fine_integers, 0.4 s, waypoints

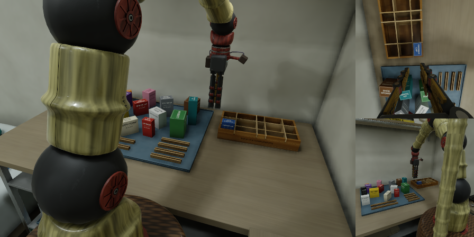R 609 -237 147, 0 0 -100, -98 20 0, 34. Base. Camera -209 -159 515, 87 7 -49, 9 -100 1
60883,-23706,14746,19820,-24369,57,3366,0,0,0

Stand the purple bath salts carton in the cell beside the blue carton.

67049,-9532,15611,19255,-24789,14,5470,3,-1,-3
